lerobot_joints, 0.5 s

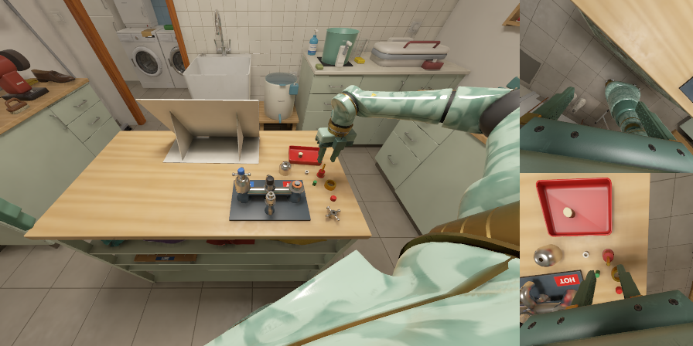R joints 106 75 -116 97 -115 87 -163, 432 -463 99, 0 1 -100, -37 -93 -1, 39. L joints 102 63 -77 114 150 -133 102, 413 303 281, 0 0 -100, 0 -100 0, 110. Torso joints 354. Base. Head -27 48. Camera 131 -36 538, 59 -30 -75, -45 -89 0
{"right_j1.pos": 106.0, "right_j2.pos": 75.4, "right_j3.pos": -115.8, "right_j4.pos": 97.2, "right_j5.pos": -114.6, "right_j6.pos": 87.2, "right_j7.pos": -162.9, "right_grip.pos": 35, "left_j1.pos": 102.2, "left_j2.pos": 63.0, "left_j3.pos": -77.2, "left_j4.pos": 114.3, "left_j5.pos": 149.7, "left_j6.pos": -133.4, "left_j7.pos": 102.4, "left_grip.pos": 100, "t1.pos": 353.9, "forward.pos": 0.0, "left.pos": 0.0, "turn_left.pos": 0.0, "pan.pos": -26.9, "tilt.pos": 48.2}

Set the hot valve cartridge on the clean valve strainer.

{"right_j1.pos": 104.0, "right_j2.pos": 74.9, "right_j3.pos": -115.9, "right_j4.pos": 95.5, "right_j5.pos": -113.9, "right_j6.pos": 84.6, "right_j7.pos": -162.5, "right_grip.pos": 35, "left_j1.pos": 102.2, "left_j2.pos": 62.9, "left_j3.pos": -77.2, "left_j4.pos": 114.3, "left_j5.pos": 149.7, "left_j6.pos": -133.4, "left_j7.pos": 102.4, "left_grip.pos": 100, "t1.pos": 354.0, "forward.pos": 0.0, "left.pos": 0.1, "turn_left.pos": 0.0, "pan.pos": -26.9, "tilt.pos": 48.2}
